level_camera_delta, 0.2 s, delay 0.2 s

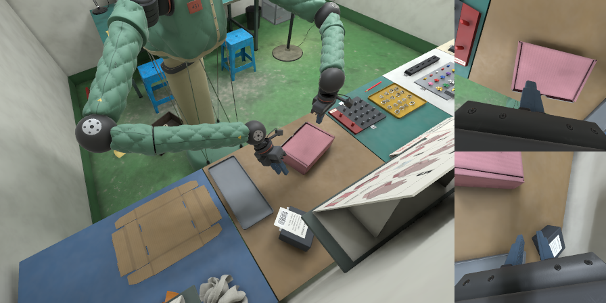R 147 764 431, 51 79 -33, 63 -61 -47, 26. L 342 739 666, 3 100 -3, -72 0 -70, 0. Base. Camera 905, -7 81 58, 100 9 0

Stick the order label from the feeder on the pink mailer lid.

R456510408485490480500 L499500500501500501500 B500500500
